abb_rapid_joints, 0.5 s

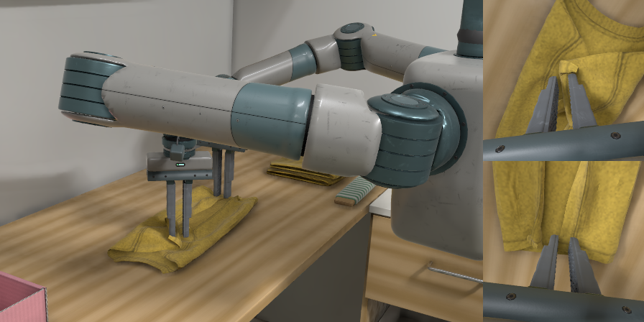R joints 98 26 -114 83 100 -70 -50, 687 -164 823, 0 0 -100, 97 24 0, 16. L joints 98 29 -109 106 -88 73 33, 577 119 838, 0 0 -100, 67 74 0, 16. Torso joints 638. Base. Camera -261 1043 1372, 57 -77 -29, -80 -60 4
T_ROB_R: MoveAbsJ [97.8,26.0,-114.5,82.8,100.0,-70.1,-50.2], vmax, fine, tool0;
T_ROB_R: g_MoveTo 16.3;
T_ROB_L: MoveAbsJ [97.6,29.5,-108.9,105.8,-87.8,73.4,32.9], vmax, fine, tool0;
T_ROB_L: g_MoveTo 16.1;
Set_torso [637.5];
Set_base [0.0,0.0,0.0];

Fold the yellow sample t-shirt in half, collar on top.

T_ROB_R: MoveAbsJ [98.0,26.7,-114.6,84.3,99.6,-69.9,-49.2], vmax, fine, tool0;
T_ROB_L: MoveAbsJ [98.2,28.7,-109.8,106.7,-87.6,72.5,34.5], vmax, fine, tool0;
Set_base [0.1,0.0,0.0];
